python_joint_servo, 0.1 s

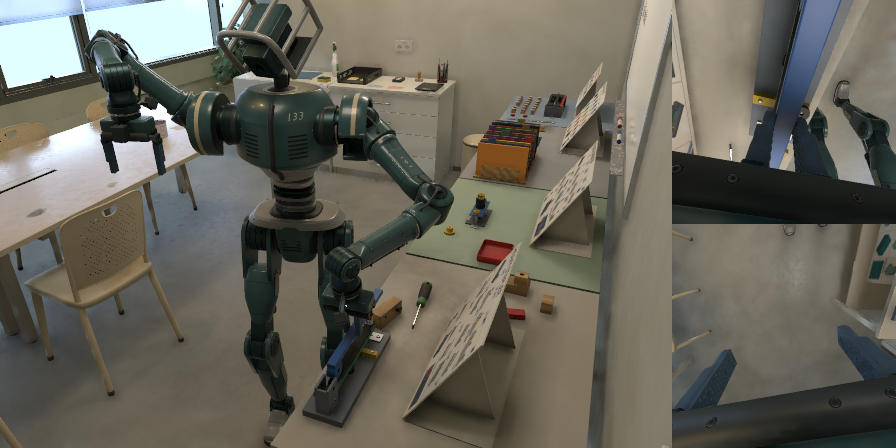R joints -20 138 36 107 -45 84 -142, 390 -253 483, 0 0 -100, 0 100 0, 110. L joints 58 43 -72 86 -107 94 28, 452 259 121, -20 5 -98, -23 -97 -1, 21. Torso joints 492. Base. Camera 1439 435 925, -87 -18 -46, -19 98 -3
right.servo_j([-0.341, 2.410, 0.636, 1.859, -0.787, 1.471, -2.477])
right.gripper.move(0.110)
left.servo_j([1.013, 0.756, -1.261, 1.507, -1.872, 1.647, 0.480])
left.gripper.move(0.021)
torso.move(0.492)
base.move(0.000, 0.000, 0.000)

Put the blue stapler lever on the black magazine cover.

right.servo_j([-0.340, 2.409, 0.636, 1.861, -0.787, 1.471, -2.476])
left.servo_j([1.020, 0.743, -1.265, 1.489, -1.881, 1.645, 0.469])
left.gripper.move(0.012)
